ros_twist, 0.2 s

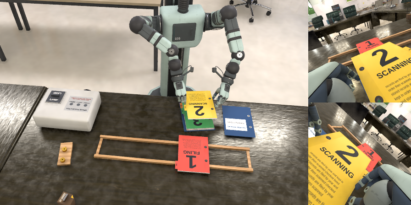R 583 -69 101, 1 22 -98, 100 -5 0, 8, tips 11 25 104, 13 54 105, 5 37 61, -8 34 54. L 609 85 101, -1 -52 -86, -100 3 0, 34, tips 5 -9 104, 10 -75 105, 5 -37 61, -8 -34 55. Base. Camera 1647 -349 1170, -70 8 -71, 11 99 0

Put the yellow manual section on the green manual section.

right_twist: {linear: {x: 0.004, y: -0.007, z: -0.095}, angular: {x: -0.02, y: 0.09, z: 0.09}}
right_gripper: {position: 0.007}
right_thumb: {thumb_x: 0.000, thumb_y: 0.000, thumb_z: 0.000}
right_index: {index_x: 0.000, index_y: 0.000, index_z: 0.000}
right_middle: {middle_x: 0.000, middle_y: 0.000, middle_z: 0.000}
right_ring: {ring_x: 0.000, ring_y: 0.000, ring_z: 0.000}
left_twist: {linear: {x: -0.011, y: -0.005, z: -0.101}, angular: {x: 0.00, y: 0.06, z: 0.07}}
left_gripper: {position: 0.031}
left_thumb: {thumb_x: 0.000, thumb_y: 0.000, thumb_z: 0.000}
left_index: {index_x: 0.000, index_y: 0.000, index_z: 0.000}
left_middle: {middle_x: 0.000, middle_y: 0.000, middle_z: 0.000}
left_ring: {ring_x: 0.000, ring_y: 0.000, ring_z: 0.000}
cmd_vel: {linear: {x: 0.000, y: 0.000}, angular: {z: 0.00}}
